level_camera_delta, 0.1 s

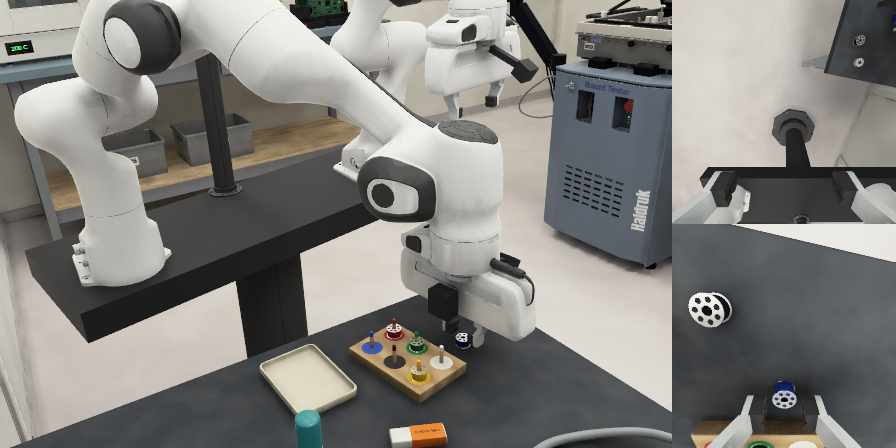R 142 492 701, 0 100 0, 64 0 -77, 29. L 213 261 1006, 0 100 0, -77 0 -64, 80. Camera 516, -3 42 91, 100 6 0

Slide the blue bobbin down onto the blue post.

R500506500500500500500 L500500500
